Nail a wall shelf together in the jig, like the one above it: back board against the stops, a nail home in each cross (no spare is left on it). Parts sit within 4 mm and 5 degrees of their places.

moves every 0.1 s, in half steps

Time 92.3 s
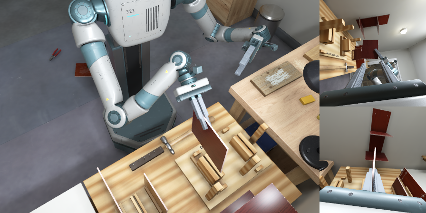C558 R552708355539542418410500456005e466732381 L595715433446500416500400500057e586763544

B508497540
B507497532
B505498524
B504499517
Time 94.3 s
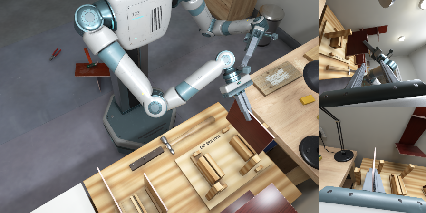C558 R600729376545557431416500446005e501733396 L603715443457500410500400500057e582763553

R533552467
R525538472
R512522484
hold
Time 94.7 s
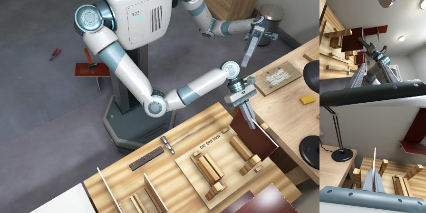C558 R607739371545557431416500445005e501733396 L603716443457500410500400500057e581763553

hold
hold
R496498500
R498502499
R498506499500500500500
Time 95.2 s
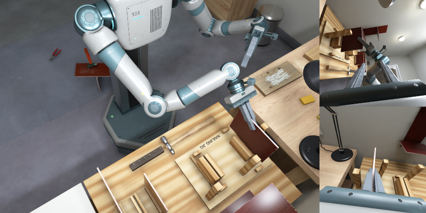C558 R607739371545557432416500445005e501733396 L603716443457500410500400500057e581763553

R498510499
R497512501
R497512501
R497512501
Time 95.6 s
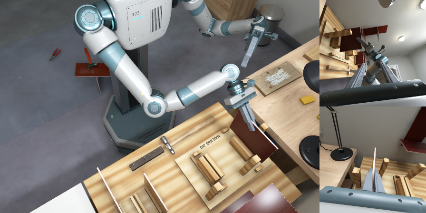C558 R607742370545558432416500445005e500734397 L603715443457500410500400500057e581763553

R497510501
R497506501
R497502501
hold
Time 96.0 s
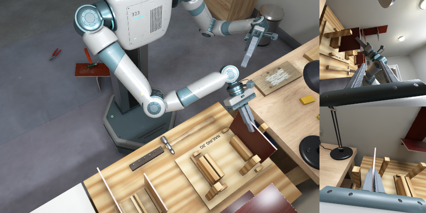C558 R607744370545558432416500445005e500735397 L603715443457500410500400500057e581763553

hold
hold
R496506500498500499500
R495516502495500497500
R494526504493500497500
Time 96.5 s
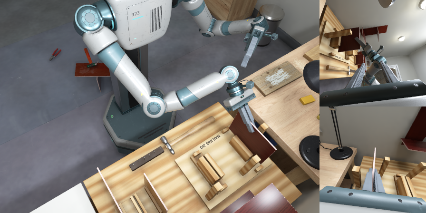C558 R607745370545557431416500445005e499736397 L603715443456500410500400500057e581763553

R493528505492500494500
R492530507
R492526507495500497500
R492522507
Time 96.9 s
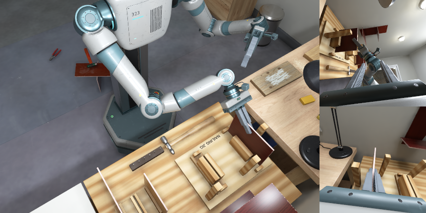C558 R607750371546553429416500445005e497739398 L603715443456500410500400500057e581763553

R492516507
R492512507
R493510505
R497512501501500503500
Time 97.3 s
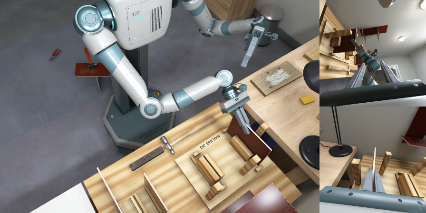C558 R606753372547552429416500445005e496741399 L603716443457500410500400500057e581763553

R499516497505500504500
R501520494506500505500
R502522492508500506500
R502520492
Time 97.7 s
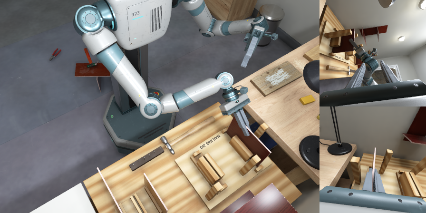C558 R607757371546555430416500445005e496741399 L603716443457500410500400500057e581763553

R501512494505500504500
R499506497
hold
hold
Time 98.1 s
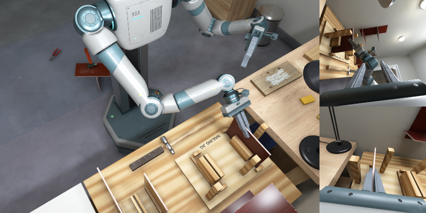C558 R607758371545558432416500445005e496741399 L603715443457500410500400500057e581763553

R498500499500500500535
hold
hold
R497496501
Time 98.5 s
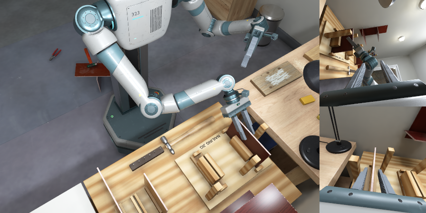C558 R607759370545558432416500445040e496741399 L603715443456500410500400500057e581763553

hold
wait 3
R495494502
R493484505
R491470509
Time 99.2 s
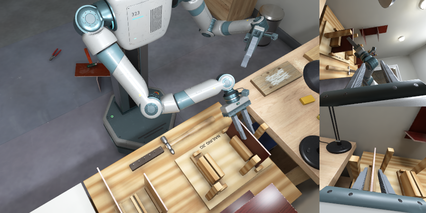C558 R607758371545558432416500445040e496741399 L603715443456500410500400500057e581763553

R487442518
R479416525e513484495
R459400525
R437404512
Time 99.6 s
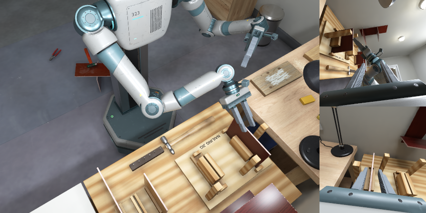C558 R603744375545558432417500445040e498739398 L603716444456500410500400500057e582763553

R410434483
R392466457
R379492437
R375500433e394528444
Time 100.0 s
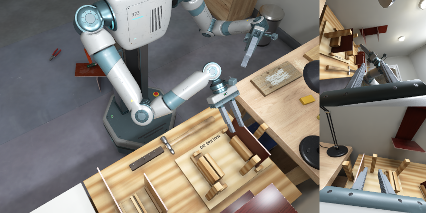C558 R586738368545558432417500445040e488740390 L603715443456500410500400500057e582763553

R374502430e389528449
R375504433
R375504433
R376504434
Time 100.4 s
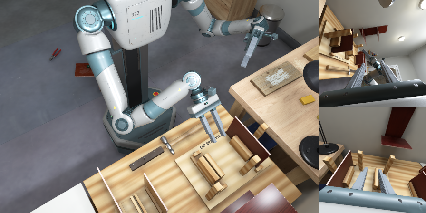C558 R565739357545558432417500445040e468744381 L603715443456500410500400500057e581763553

R375502433
R376504434e372506467
R375504433e368502474
R376502434e366498480
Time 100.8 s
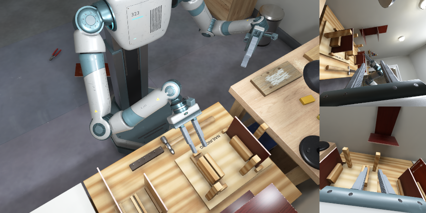C558 R545740346545558432417500445040e447745375 L603715443456500410500400500057e582763553

R376502434
R376502434
R376504434
R376506434e352472498
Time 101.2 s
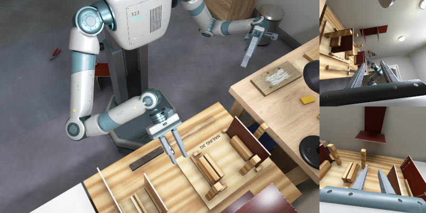C558 R524741335545558432416500445040e423742372 L603715443456500410500400500057e581763553

R378514435e352470509
R383524435e356468517
R391534436e364466524
R404540441
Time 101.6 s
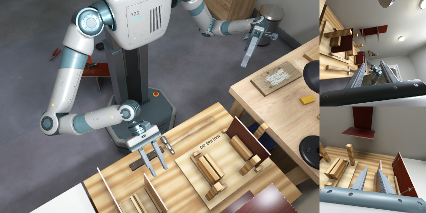C558 R505745324545558432416500445040e398737375 L603715443456500410500400500057e581763553

R426536456
R450526469
R474514485
hold
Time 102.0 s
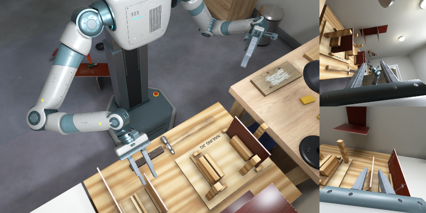C558 R497750318545558432416500445040e386733378 L603715443457500410500400500057e581763553

hold
R497498501
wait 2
R502508496
R507522490
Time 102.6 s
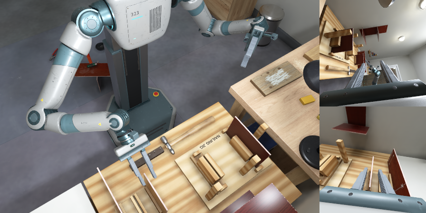C558 R497750318545558432416500445040e386733378 L603715443456500410500400500057e582763553

R517544479
R523558471499500497500
R525562467
R522556468
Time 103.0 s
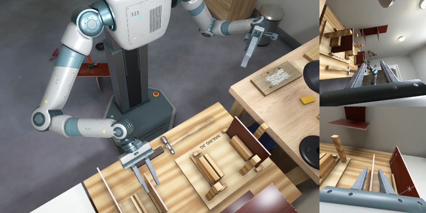C558 R501760313545557432416500445040e389736379 L603715443457500410500400500057e581763553

R517542473
R515532478
R509516486e514514502
hold
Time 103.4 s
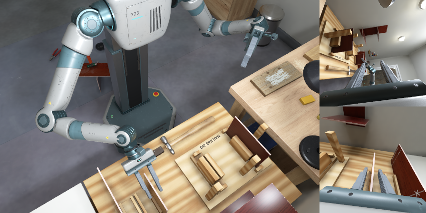C558 R503765309545557431416500445040e392739380 L603715443457500410500400500057e581763553

R500500500
R497498501500500500460
hold
hold
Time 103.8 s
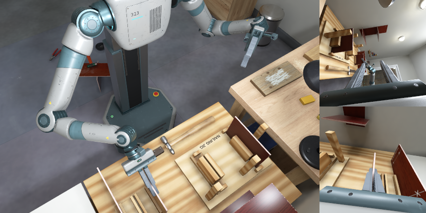C558 R503765309545557432416501445005e392740380 L603715443457500410500400500057e582763553

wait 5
R500498500
hold
hold
R500484500
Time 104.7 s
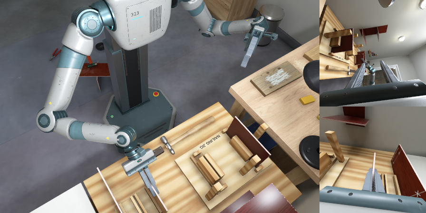C558 R503765309545557432416501445005e393740380 L603715443457500410500400500057e582763553

R502466501499500502500
R502432501
R503406504
R516384512e528466460
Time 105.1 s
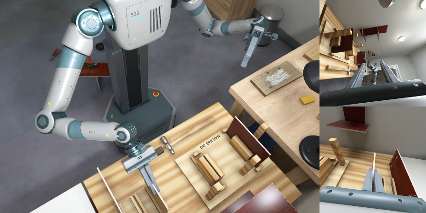C558 R504755309545558431416500445005e393736376 L603715443457500410500400500057e582763553

R537382524e551476458
R568404544e584496463
R591430559e610512469
R608452572e628522479
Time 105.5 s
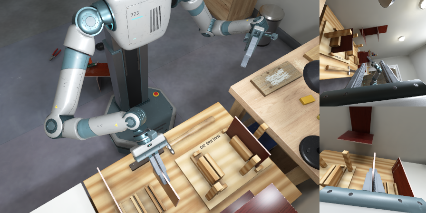C558 R515740316545558432416500445005e405734370 L603715443457500410500400500057e582763553

R615464575e638524486
R617468576e641520492
R618472577e643516498
R617476574e641510506
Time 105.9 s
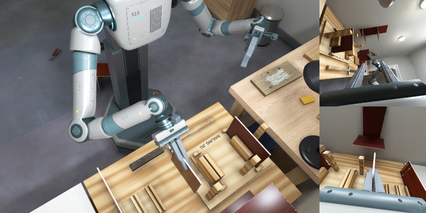C558 R532735326544557431416499445005e428738368 L603715443457500410500400500057e581763553

R620482573e641506512
R620486569e635502518
R616490563499498497500e626500523
R603506540
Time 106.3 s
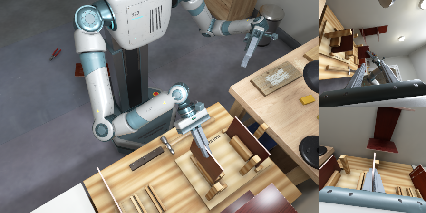C558 R555733339545557431416500445005e452738370 L603716443457500410500400500057e581763553

R583522516
R555532496
R535530488
R516520490
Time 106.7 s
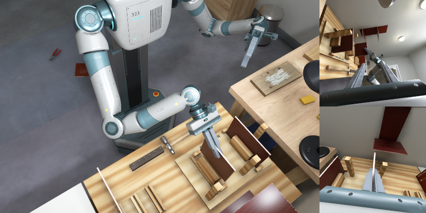C558 R566738339545557431417500445005e461739373 L603715443457500410500400500057e582763553

hold
hold
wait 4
R496496500
hold
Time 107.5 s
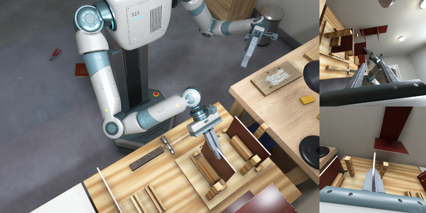C558 R566739338546557432417500445005e461739373 L603715443457500410500400500057e582763553

R496496500
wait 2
R495500502
R494504504
R491508505500502500500
R493510505
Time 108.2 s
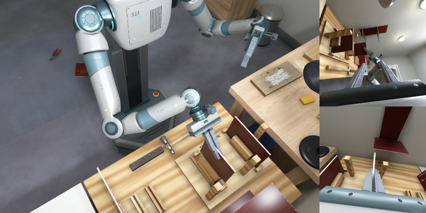C558 R566740339545557431417500445005e460739374 L603715443457500410500400500057e582763553

R494510504
R496512503500500500500
R497512501
R497510501
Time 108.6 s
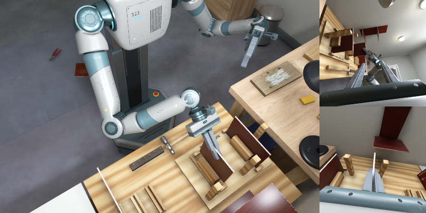C558 R565742339545557431416500445005e459741374 L603715443457500410500400500057e582763553

R497506501
hold
hold
hold
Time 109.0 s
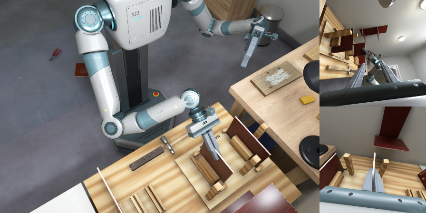C558 R565743339545557431416500445005e459741375 L603715443457500410500400500057e582763553

R495506502496500498500
R494516504495500497500
R493524505491500496500
R492528507490500493500
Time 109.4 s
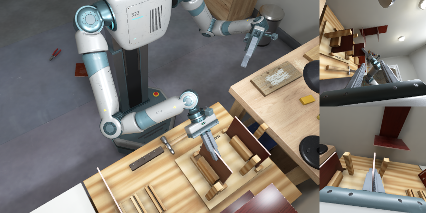C558 R565746339546554430416499445005e457743376 L603715443456500410500400500057e582763553

R492528507492500494500
R492528507493500497500
R492522507
R492516507
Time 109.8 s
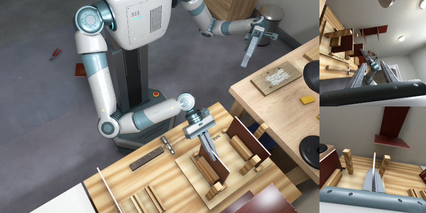C558 R564751341547550428416499445005e454746378 L603715443457500410500400500057e582763553

R492512507500500500500
R493512505
R496514500504500502500
R499518497506500505500
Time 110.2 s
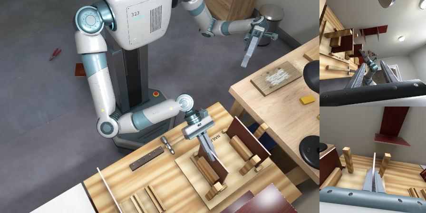C558 R564753341547551428416500445005e453748379 L603715443457500410500400500057e582763553

R501522494510500507500
R502524492512500508500
R502522492510500507500
R501516494
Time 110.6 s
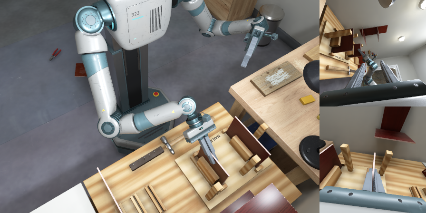C558 R565757339545556431416500445005e454747378 L603715443457500410500400500057e582763553

hold
hold
hold
R497498501502500501540
R497498501502500501540
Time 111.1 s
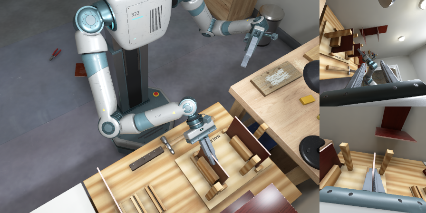C558 R565758339545557431416500445010e454747378 L603715443457500410500400500057e582763553

R497498501500500500536
hold
hold
hold
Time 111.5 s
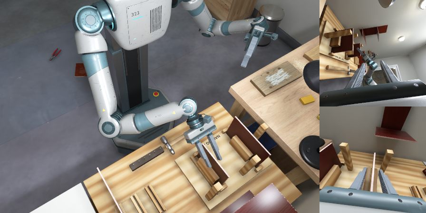C558 R565758339545557431416500445046e454747378 L603715443456500410500400500057e582763553

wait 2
R496494500
R494484504
R491468509e509496500
R486440520
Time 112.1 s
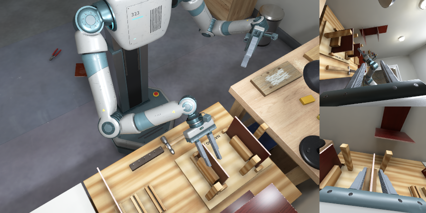C558 R564755340545557431416500445046e455746378 L603715443456500410500400500057e582763553

R478416532
R457406539500496496500
R435416542501492489500
R408454540501486479500
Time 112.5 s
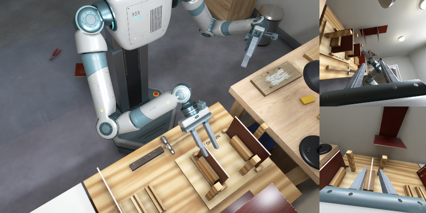C558 R557741346549555433418503443046e453744375 L603716444456500410500400500057e581763553

R389494537503480470500e334536513
R375520533503478466500
R373530534503476466500
R374530535501476465500
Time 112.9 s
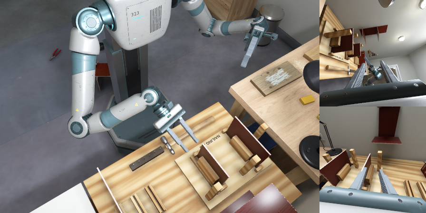C558 R537744352566546441428519433046e422749379 L603715443456500410500400500057e581763553

R376530536501476465500
R376530536501476465500
R376528536501476465500
R382526534500476467500e306422580
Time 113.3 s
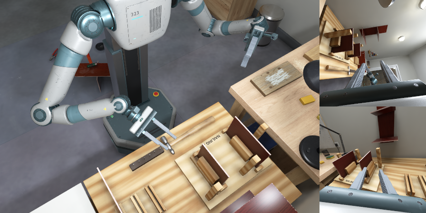C558 R517749357581531451442532425046e383744390 L603715443456500410500400500057e582763553

R389524533500476467500e335416576
R398522531500478471500e368428576
R406522530501478474500e396452587
R411520528500480478500e422486607
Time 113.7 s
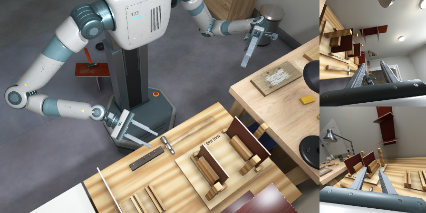C558 R500753362591517462459541419046e358731403 L603715443456500410500400500057e582763553

R405522523498482481500
R393524515496482485500
R379524502491484491500
R368522488487484498500
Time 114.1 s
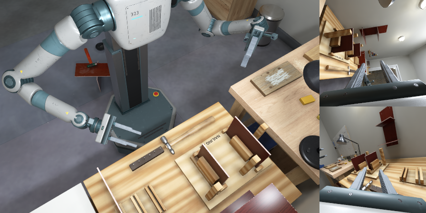C558 R482757364595509472471541414046e348732424 L603715443456500410500400500057e582763553

R367518472481488507500
R370514457477490516500
R374512444472494522500
R377510432468496529500
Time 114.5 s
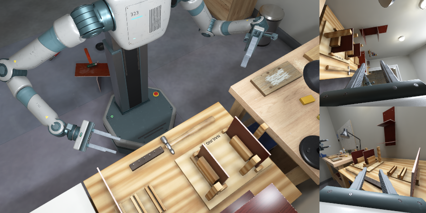C558 R462760358596514476473530408046e341725433 L603715443456500410500400500057e582763553

R384508428467498533500
R390504429468498534500
R408502438473498529500
R431500454478500523500
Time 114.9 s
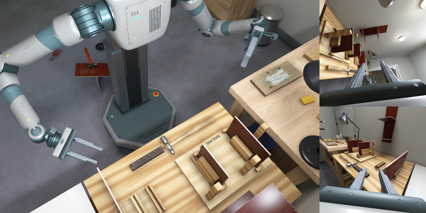C558 R441761346592528474471506404046e337715431 L603715443456500410500400500057e582763553

R457500470487500514500
R478500485492500507500
hold
hold
